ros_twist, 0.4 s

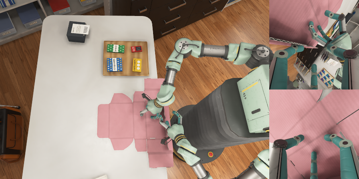R 557 -46 885, 29 10 -95, -89 -33 -31, 64, tips 0 -40 147, 35 20 147, -34 19 147. L 454 8 961, 20 -82 -53, 91 -5 42, 75, tips 0 48 147, 35 -20 146, -41 -24 147. Base. Camera 746 259 2100, -9 -35 -93, -100 5 8

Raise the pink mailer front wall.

right_twist: {linear: {x: -0.001, y: 0.000, z: 0.001}, angular: {x: 0.00, y: 0.00, z: 0.00}}
right_gripper: {position: 0.069}
right_thumb: {thumb_x: 0.000, thumb_y: 0.000, thumb_z: 0.000}
right_index: {index_x: 0.000, index_y: 0.000, index_z: 0.000}
right_middle: {middle_x: 0.000, middle_y: 0.000, middle_z: 0.000}
left_twist: {linear: {x: 0.011, y: 0.001, z: -0.010}, angular: {x: 0.00, y: 0.00, z: 0.00}}
left_gripper: {position: 0.079}
left_thumb: {thumb_x: 0.000, thumb_y: 0.000, thumb_z: 0.000}
left_index: {index_x: 0.013, index_y: -0.007, index_z: 0.002}
left_middle: {middle_x: 0.000, middle_y: 0.000, middle_z: 0.000}
cmd_vel: {linear: {x: 0.000, y: 0.000}, angular: {z: 0.000}}
